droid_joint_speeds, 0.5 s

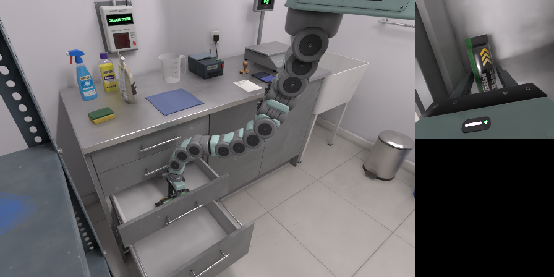R joints -23 6 -4 16 0 -25 -45, 509 257 497, 6 15 -99, 94 -34 0, 64. Torso joints 231. Base. Camera -95 810 1457, 47 -66 -58, -81 -59 2

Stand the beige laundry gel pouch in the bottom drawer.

[-0.07, -0.01, -0.05, 0.17, -0.07, -0.20, 0.08, 0.42, 0.000, 0.000, 0.000, 0.000]
